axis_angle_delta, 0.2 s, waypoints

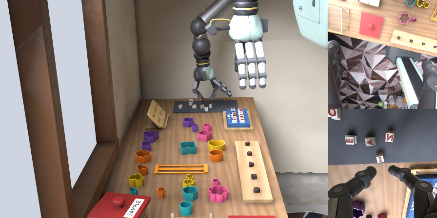R 378 -507 66, -7 0 -100, -99 9 7, 19, tips 0 -19 145, 23 102 129, 0 17 147, -23 101 130. L 417 356 409, 0 0 -100, 0 -100 0, 126, tips 0 76 145, 23 -74 147, 0 -74 147, -23 -74 147. Base. Camera 688 1465 726, -6 -94 -33, -100 8 -5

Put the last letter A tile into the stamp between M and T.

right position: 0.8 -3.1 -1.0; rotation: -0.29 -0.73 0.62 0.8; gripper: 1.9; thumb: 0.0 -0.1 0.0; index: 0.0 0.0 0.0; middle: 0.0 0.0 0.0; ring: 0.0 0.1 -0.1
left position: 0.0 0.0 0.0; rotation: -0.16 -0.99 0.04 0.1
base: 0.0 0.0 0.0
